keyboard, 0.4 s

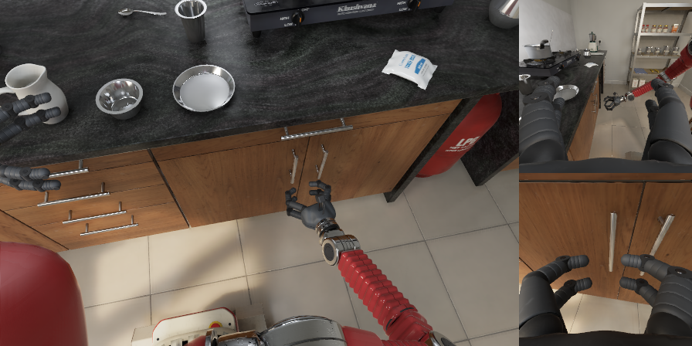R 122 914 447, -33 34 88, 93 -1 36, 40, tips 18 -28 131, 18 28 130, -18 28 130, -18 -28 130. L -347 455 312, 96 7 27, 26 1 -96, 126, tips 18 74 147, 18 -74 147, -18 -74 147, -18 74 147. Camera 1094, 0 88 48, 100 0 0

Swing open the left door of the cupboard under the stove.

R> a1 f6
